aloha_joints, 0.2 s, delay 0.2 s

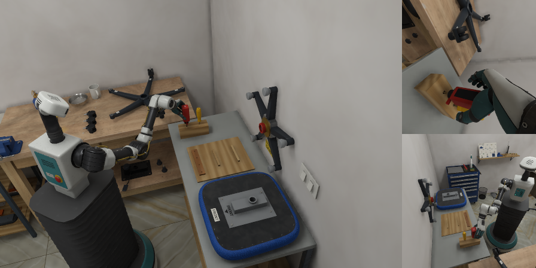R joints 55 2 81 4 -87 -55, 684 -271 170, 35 -46 -81, 74 67 -6, 81, tips 15 -2 124, 21 95 125, 4 95 126, -13 95 122, -28 93 108. Torso joints 328. Base. Camera -669 -1163 1337, 67 38 -64, 45 -89 -7
[0.967, 0.036, 1.414, 0.070, -1.521, -0.963, 0.85, 0.015, -0.002, 0.124, 0.021, 0.095, 0.125, 0.004, 0.095, 0.126, -0.013, 0.095, 0.122, -0.028, 0.093, 0.108, 0.328, 0.000, 0.000, 0.000]

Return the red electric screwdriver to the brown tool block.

[1.003, 0.001, 1.475, 0.035, -1.618, -0.954, 0.85, 0.015, -0.001, 0.124, 0.021, 0.095, 0.126, 0.004, 0.095, 0.125, -0.013, 0.096, 0.122, -0.028, 0.097, 0.107, 0.328, 0.000, 0.000, 0.000]
